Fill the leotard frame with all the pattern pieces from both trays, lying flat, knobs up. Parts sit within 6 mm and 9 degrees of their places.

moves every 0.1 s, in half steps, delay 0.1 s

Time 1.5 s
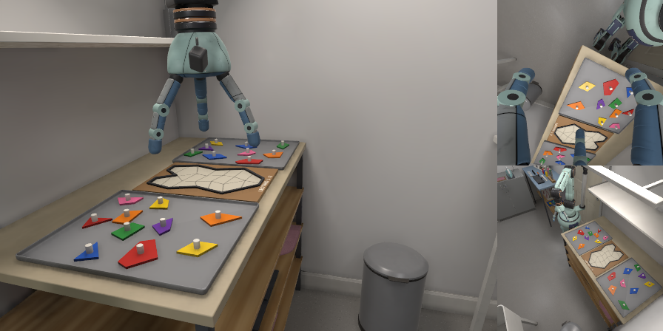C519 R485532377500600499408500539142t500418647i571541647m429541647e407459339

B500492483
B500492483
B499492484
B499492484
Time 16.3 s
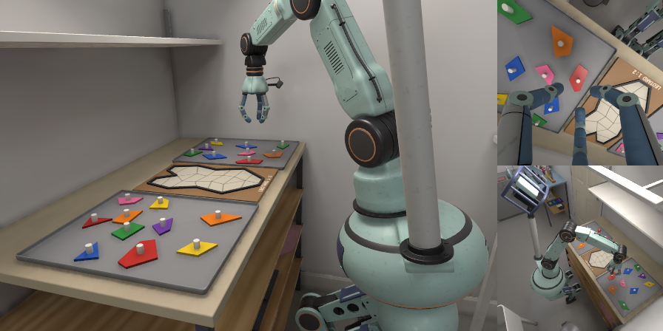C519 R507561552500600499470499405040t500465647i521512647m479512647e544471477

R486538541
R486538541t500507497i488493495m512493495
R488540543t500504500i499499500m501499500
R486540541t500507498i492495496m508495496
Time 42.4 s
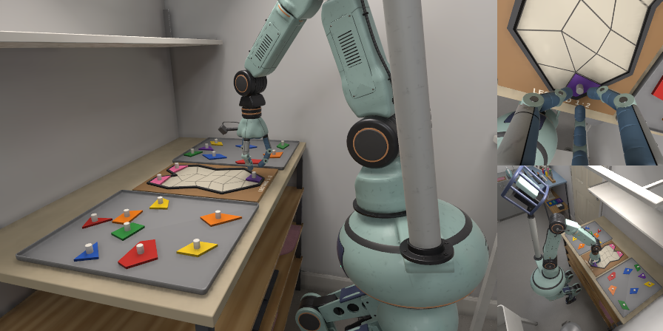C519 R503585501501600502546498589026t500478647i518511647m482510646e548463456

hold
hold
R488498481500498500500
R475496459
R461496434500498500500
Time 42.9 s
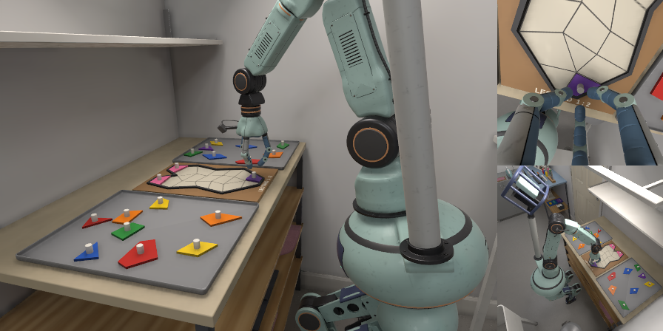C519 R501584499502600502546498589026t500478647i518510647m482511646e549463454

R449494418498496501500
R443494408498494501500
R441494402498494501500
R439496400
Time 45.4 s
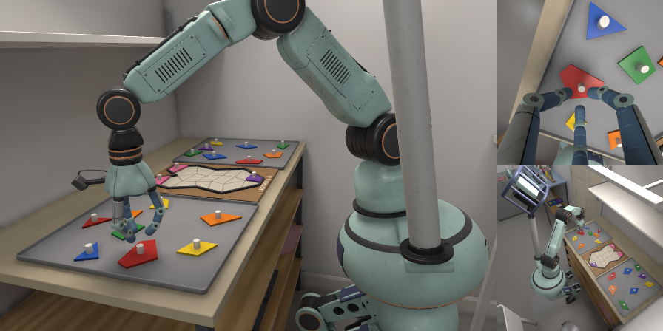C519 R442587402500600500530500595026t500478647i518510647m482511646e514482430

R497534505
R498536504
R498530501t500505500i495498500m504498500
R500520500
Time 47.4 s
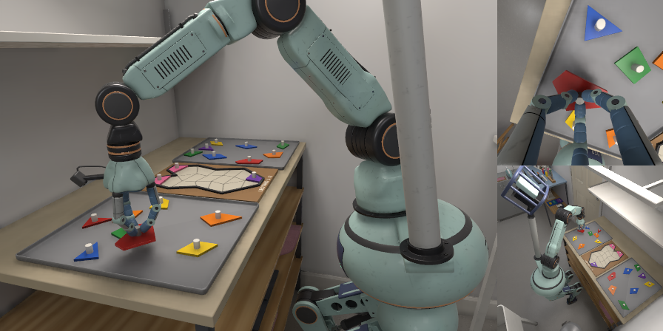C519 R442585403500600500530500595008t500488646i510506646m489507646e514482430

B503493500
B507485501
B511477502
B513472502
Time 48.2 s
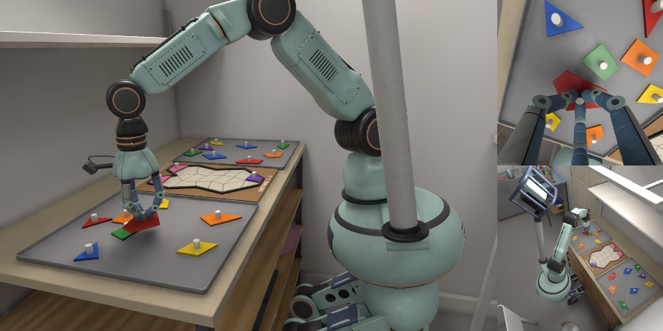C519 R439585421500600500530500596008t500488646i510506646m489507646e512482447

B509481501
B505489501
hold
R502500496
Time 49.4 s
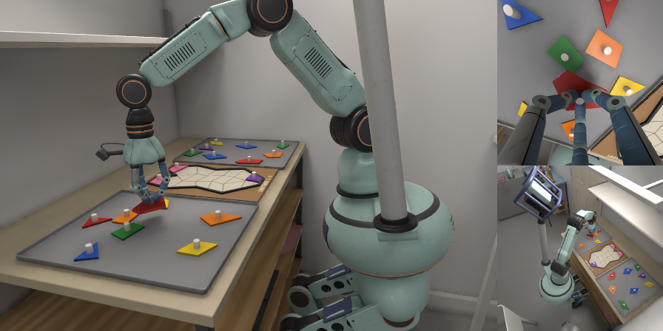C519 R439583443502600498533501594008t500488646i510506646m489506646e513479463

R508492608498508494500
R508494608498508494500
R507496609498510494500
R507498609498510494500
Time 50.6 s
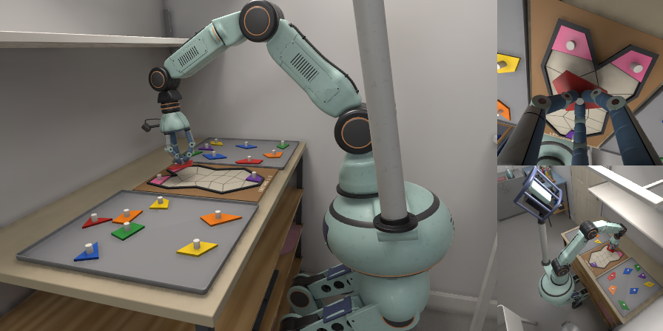C519 R445583514513598488551503586008t500488646i510506646m489506646e511485492

R503514569500506497500t500513493i484491490m515490490
R502524544
R502532522502502499500
R501524507t500511494i487492492m512492492
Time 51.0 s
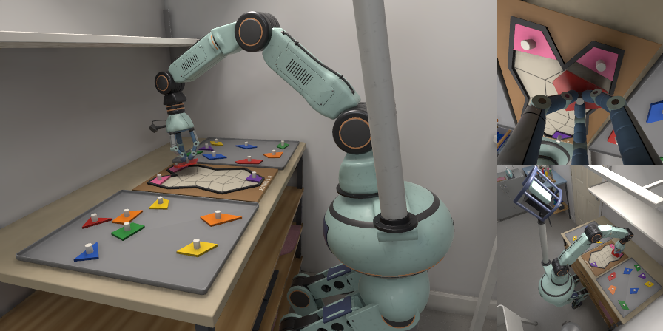C519 R446588525515598488554502584008t500488646i510506646m489506646e508490497

R498510501
R500502500
hold
hold
hold
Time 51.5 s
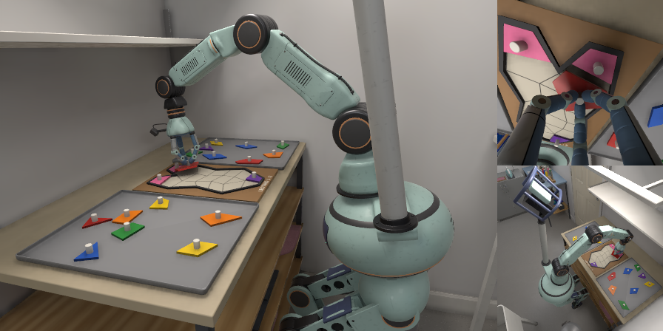C519 R446589525515598488554502584008t500488646i510506646m488506646e508490497

hold
R500506503
R502512506502498499500
R502512506
R500510503
R492506506
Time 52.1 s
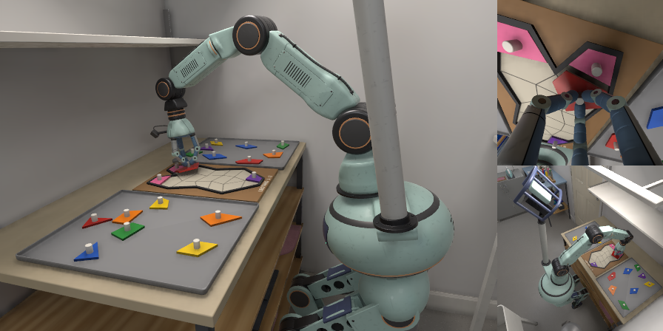C519 R446591526515598489554501584008t500488646i510506646m488506646e507492498

R485502510
R487502510501500502500
R494502505504500505500
R500504503507500512500t500513493i486491491m515492491
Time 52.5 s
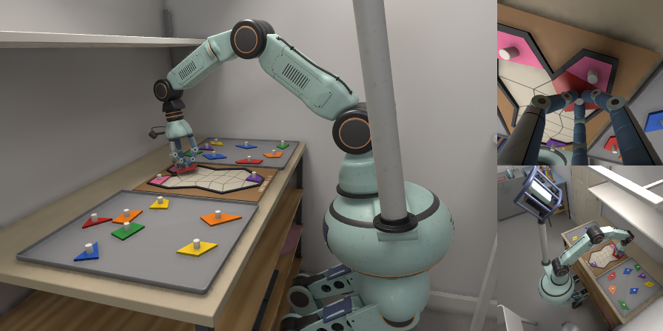C519 R444592527515598489554501584008t500487646i509505646m488506646e506493498

R503506500511500517500t500515492i485490490m518491490
R503508500511500517500t500516491i484490489m520490488
R503508500510500515500t500512494i488492492m515492492
R501504502t500504498i496497498m505497498
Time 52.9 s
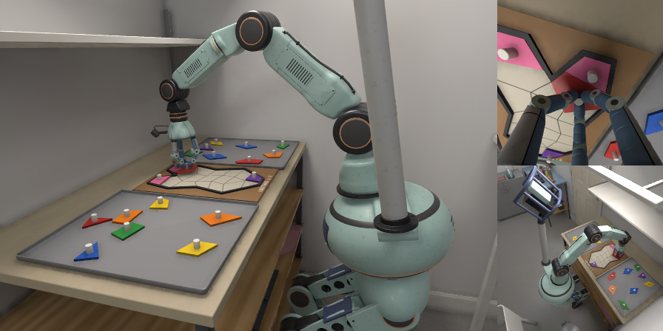C519 R444593527505600495553501585008t500487646i508505646m488506645e509488496

R500500503t500499500i501501500m499500500
R498498501501500502500t500497500i503502500m497502500
R500494500t500496500i505503500m496503500
R500478500t500493500i509505500m494505500
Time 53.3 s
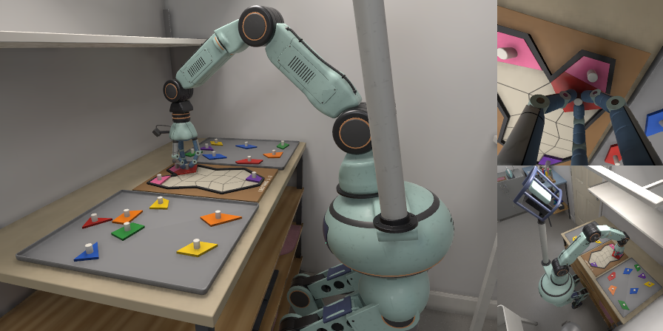C519 R445593527501600498553501585013t500484646i510506646m485507646e512485495

R500464500t500495500
R502464499i505503501m499502501
R502472499
R500486500
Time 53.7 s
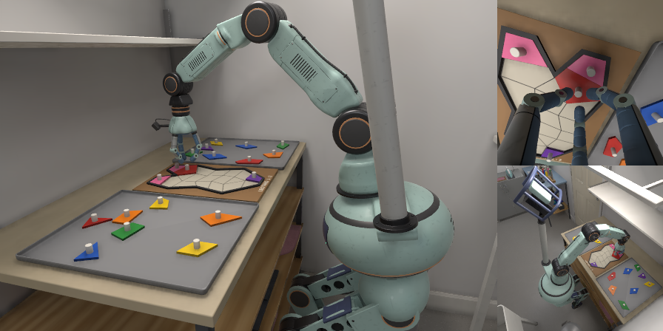C519 R445587527501600498553501585026t500479646i517510646m480511646e513483494

Rm501500500
hold
R500500500
R500500503500498500500
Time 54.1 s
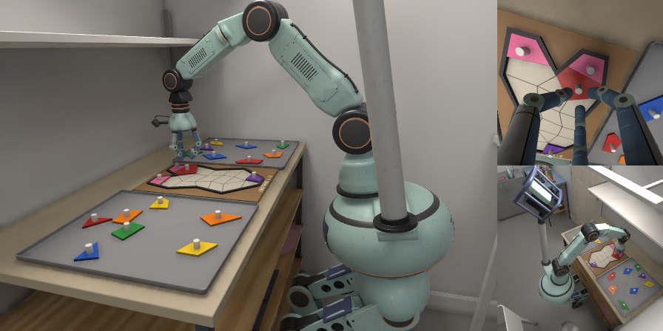C519 R445585527501600498553501585026t500479646i518511647m481511647e514483494

R502496522500490500500
R505494545501478502500
R509494569502462503500
R510492591502450503500
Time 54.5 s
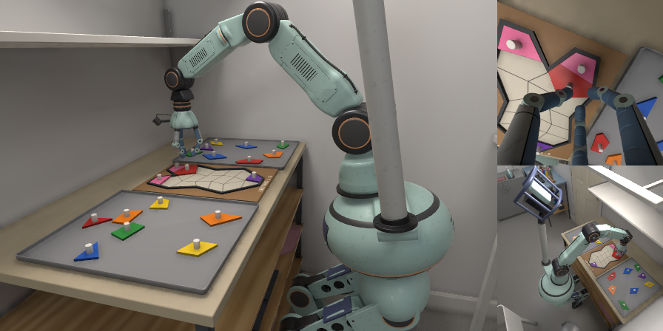C519 R446584536500600499538501592026t500479646i518511647m481511647e514484497

R512492605504444502500
R511496608507440502500
R512502610507440502500
R512506610507440502500
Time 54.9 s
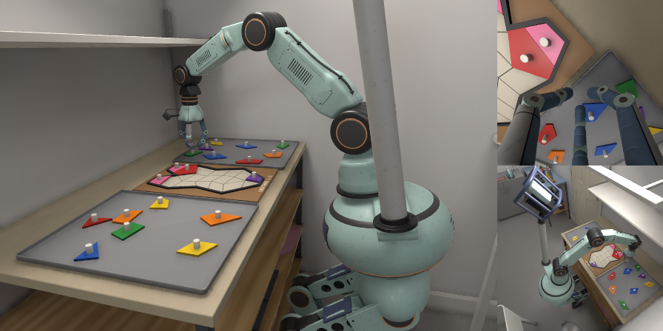C519 R448583560498600501495499600026t500479646i518511647m481511647e513490508

R512510613506440501500
R511514611507440502500
R511514608507440502500
R513510604508442501500
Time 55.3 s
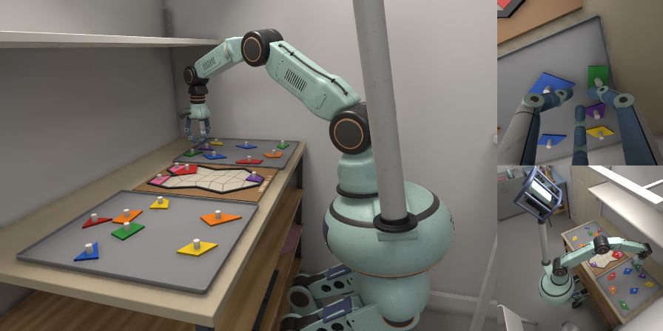C519 R451586585496600503451495587026t500479646i518511647m481511647e512503521

R511506588508450501500
R507502568506462501500
R503500543504476499500
R501502524503488500500
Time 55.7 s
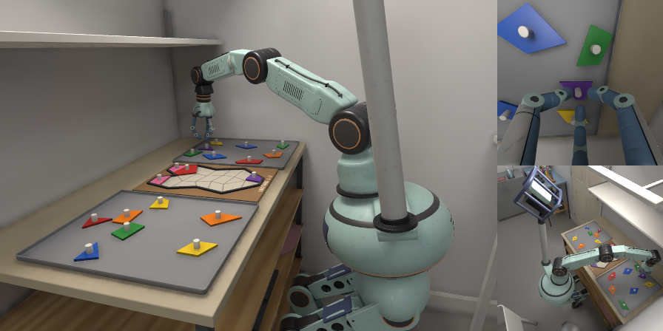C519 R453587600495600506428492569026t500479646i518511647m481511647e513515531

R499500508
hold
R500500500502500499500
hold
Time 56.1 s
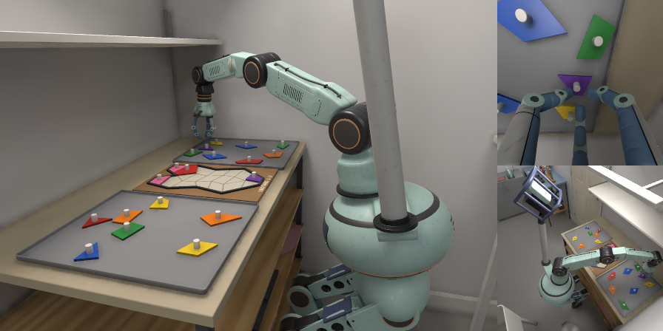C519 R453587601494600506426492567026t500479646i518511647m481511647e513516531

hold
hold
R503518500497500500500
R506536501
R506540501499500498500
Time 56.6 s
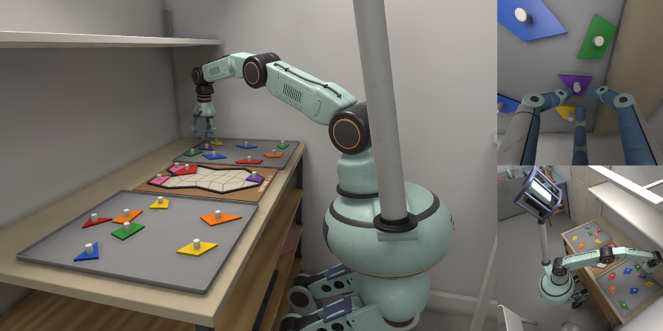C519 R453589601495600505426493567026t500479646i518511647m481511647e513517532

R502530499t500505500i495497500m505497500
R500522500
R500512500t500505500i495497500m505497500
R500504500t500505500i495497499m505497499
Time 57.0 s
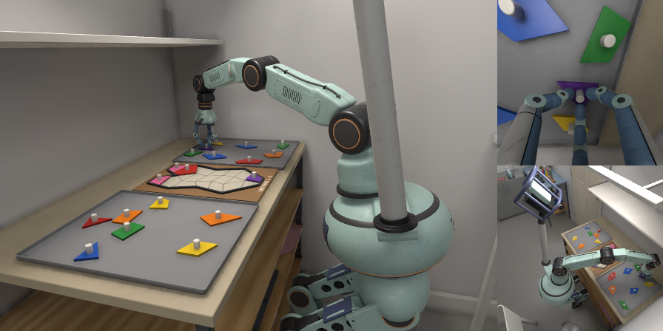C519 R454596601495600505426493567018t500483646i515508647m485509647e512519532

Rt500504500i495497499m505497499
Rt500505500i495497500m505497500
Rt500503499i496498498m503498498
R500496500t500508495i489494493m511494493
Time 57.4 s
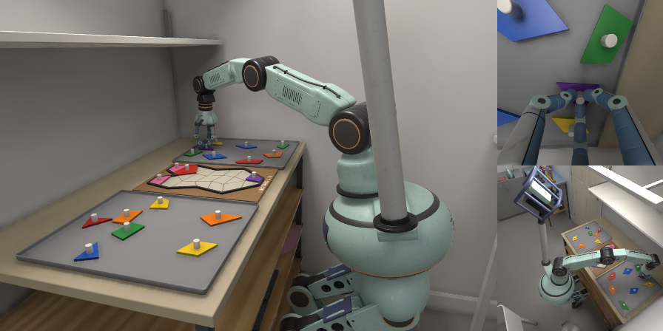C519 R454596601495600505426493567010t500487647i511507648m488507647e512519532

R500490500t500514491i482490487m518490487
R500474500t500515491i481489487m519489487
R500462500
R500456500
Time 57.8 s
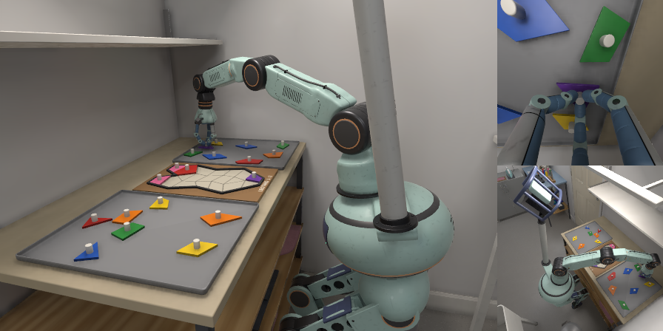C519 R454593601495600505426493567008t500488646i510506646m489506646e512518532

R502462499
R500476500
hold
R500500500
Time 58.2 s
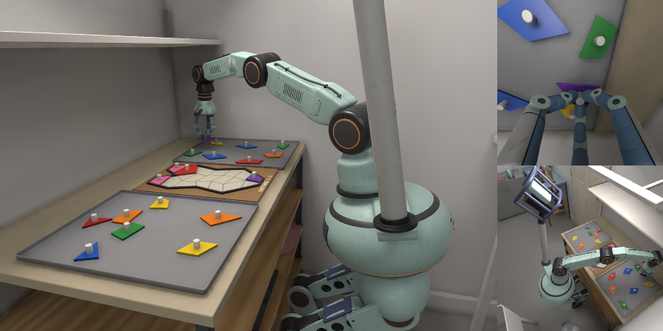C519 R454585601495600505426493567008t500488646i510506646m490506646e513516532

hold
R502500496
R508500481500508500500
R517500456500516500500
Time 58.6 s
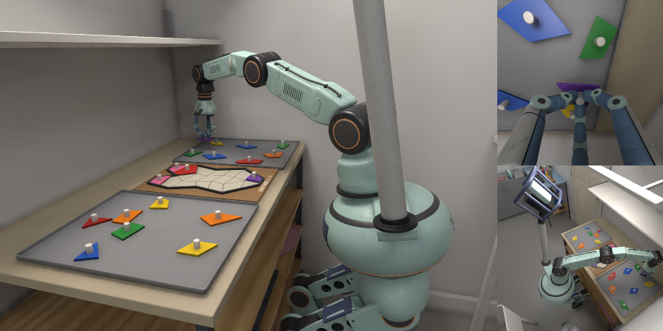C519 R454585600495600505428493569008t500488646i510506646m490506646e513513530

R527496428500526500500
R537492408498536501500
R542490398498540501500
R544490391497540500500
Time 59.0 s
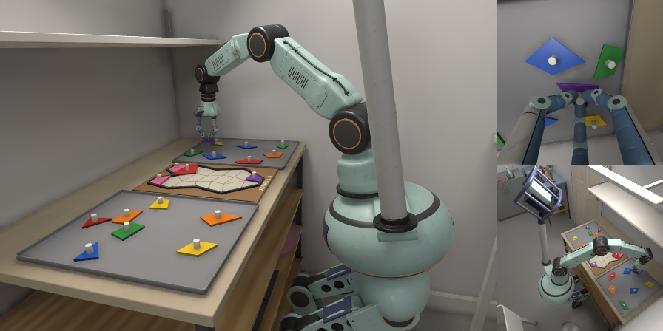C519 R460584584495600506444492582008t500488646i510506646m490506646e517496520

R544492387496542498500
R543496390496542498500
R545500389497542500500
R544500391497542500500
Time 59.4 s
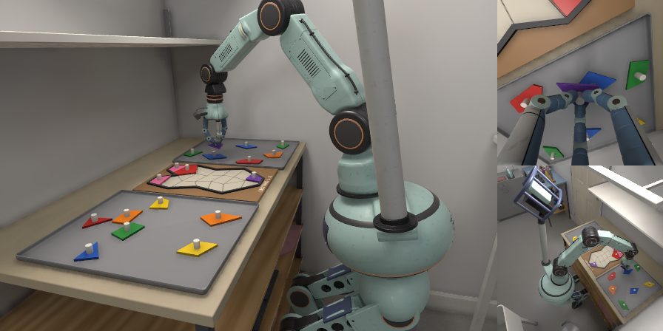C519 R470582560497600507473493596008t500488646i510506646m490506646e525479503

R545500389496544498500
R545502389496542498500
R543504390497542500500
R542504391497542500500
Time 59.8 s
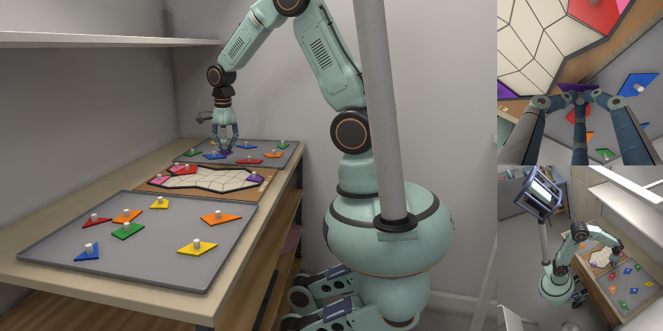C519 R481583532499600506509494599008t500488646i510506646m490506646e537467486

R543506390496542498500
R543508393496542498500
R539508388497544500500
R536510390497544500500
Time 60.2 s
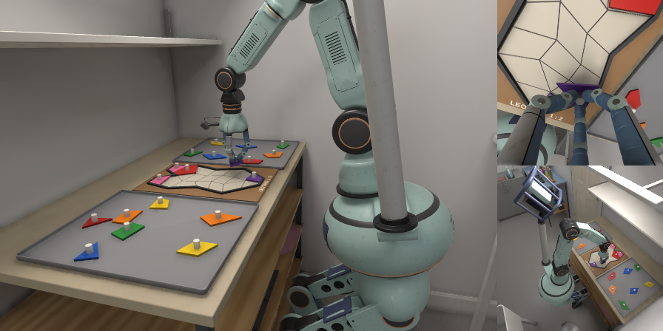C519 R490584507501600506540494591008t500488646i510506646m490506646e547461477

R532510411496536498500
R529514434496526498500
R519524460497516500500
R510530480
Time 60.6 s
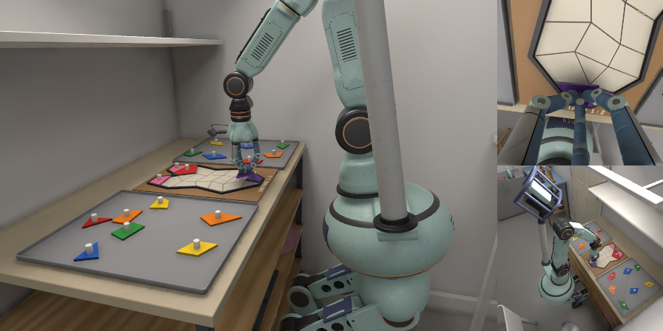C519 R497587492503600504558495581008t500488646i510506646m490506646e552460474

R504524492
R502512499500502500500
R500504500
hold
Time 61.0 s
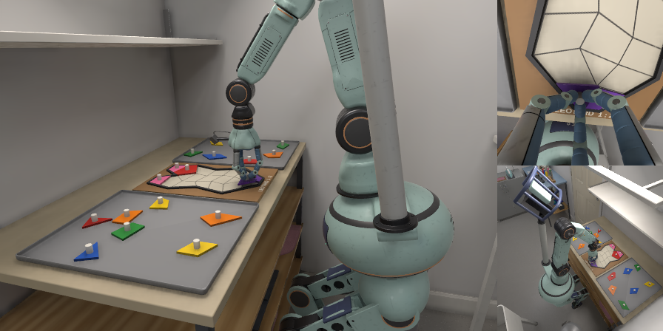C519 R497591491503600504559495580008t500488646i510506646m490506646e549461475

hold
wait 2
R499502498499500498500
R498504497499500496500
R499508498
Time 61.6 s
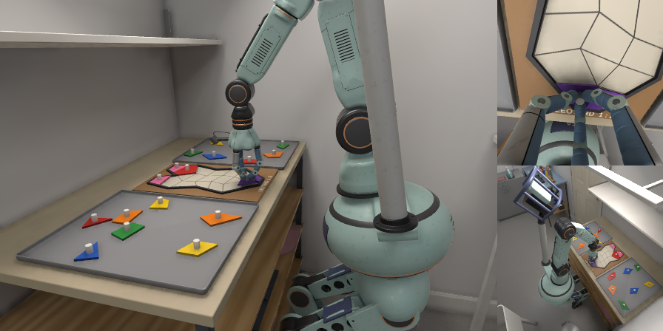C519 R497591491504600504559495580008t500488646i510506646m490506646e548461475

R500510500
R507506499
R513502500
R510502500
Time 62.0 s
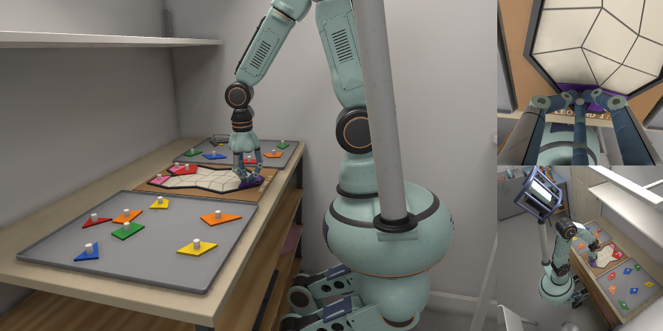C519 R498593491504600504559494580008t500488646i510506646m490506646e548461475

R504502499t500511495i486492491m514492491
Rt500504498i495497497m505497497
R500498500t500499500i501500500m499500500
R500496500t500497500i503502500m497502500
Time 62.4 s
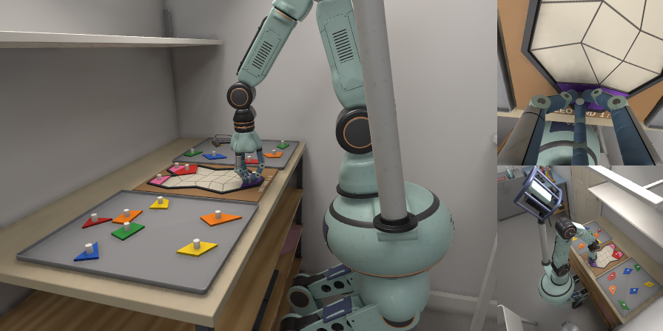C519 R499593490505600504559494580010t500487646i511506646m488507646e548461475

R500492500t500495500i504502500m496502500
R500478500t500492500i507504500m494504500
R500464500t500495500
R500464500
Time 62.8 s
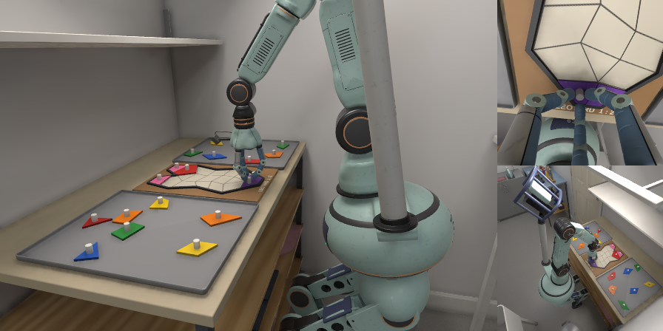C519 R499588490504600504559494580024t500479646i517510646m483510646e552460474

R500474500t500499500
R500486500
hold
hold
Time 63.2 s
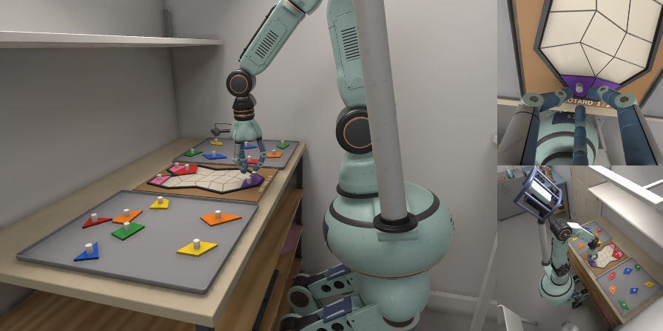C519 R499584490504600504559494580027t500479646i519511646m482511646e555459473

hold
R490498485500498500500
R477496464500496500500
R464494444498494501500
R460494430497492502500
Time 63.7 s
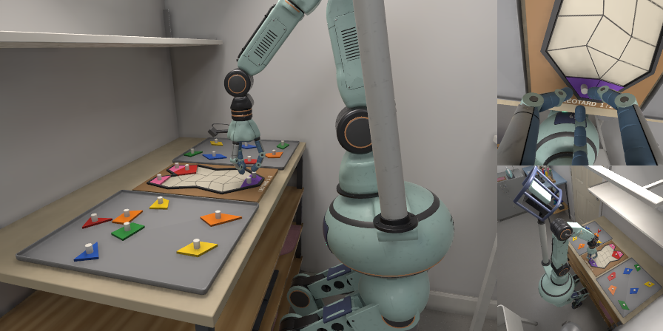C519 R496584487504600504558494581027t500478646i519511646m482511646e554459474

R460496417497492502500
R464500409497492502500
R473502404497492502500
R485504403497490502500
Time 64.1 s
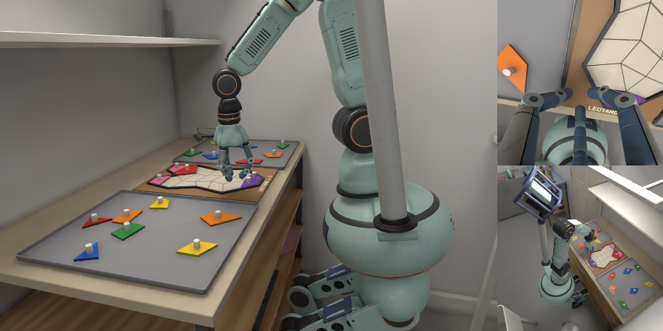C519 R487583467503600503552496585027t500478646i519511646m482511646e548461473

R486508404495490504500
R480510409494492502500
R478510423496494501500
R482510441497494502500
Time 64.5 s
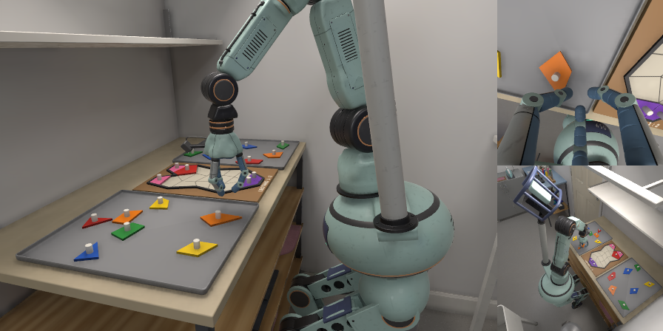C519 R483585446501600501547498588027t500478646i519511646m482511646e541463469

R488508461
R492504481
R497502492
hold
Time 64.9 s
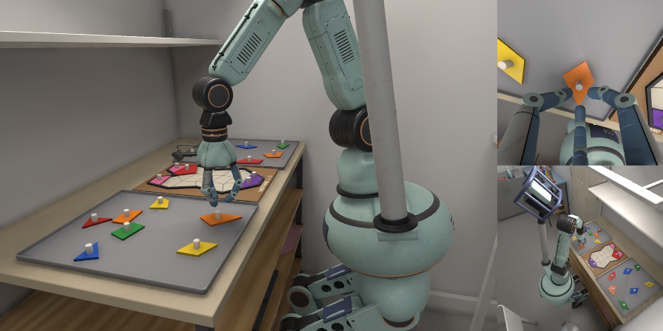C519 R480586439500600501545500589027t500478646i519511646m482511646e538464467

hold
hold
hold
R496516501
R493530501
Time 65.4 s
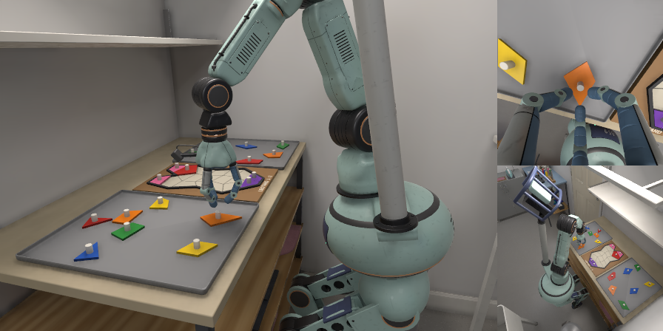C519 R480588439500600500545500589027t500478646i519511646m482511646e537465466

R493534501
R498530501t500504500i496498500m503498500
R500522500
R500510500t500504500m503498500
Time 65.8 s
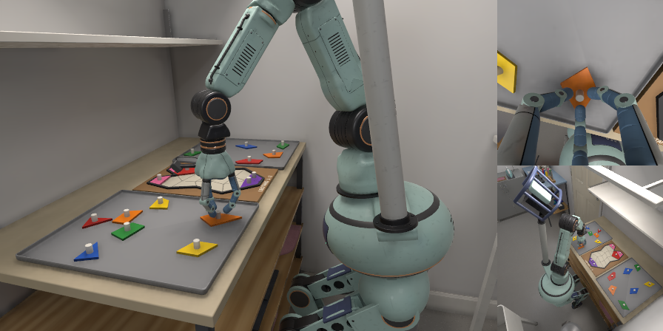C519 R479594439500600500545500589022t500481646i517510646m483510646e532467465

R500504500t500504500i496498500m504498500
Rt500504500i496498500m504498500
Rt500504500i496498500m504498500
Rt500504500i496497500m504497500
